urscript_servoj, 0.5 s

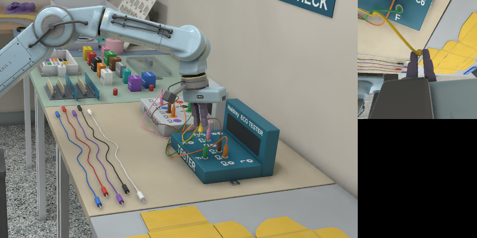R joints 97 41 -20 60 -16 81 -85, -155 -617 167, -18 -14 -97, -77 -60 23, 10. Torso joints 397. Base. Camera -1291 -114 659, 87 -34 -37, -34 -94 8
servoj([1.6993, 0.7201, -0.3508, 1.0518, -0.2858, 1.4219, -1.4753])
rq_move(219)
set_torso([0.397])
set_base([0.000, 0.000, 0.0000])

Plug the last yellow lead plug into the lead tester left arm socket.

servoj([1.8033, 0.8196, -0.2686, 0.8347, -0.0410, 1.3882, -1.3223])
rq_move(255)
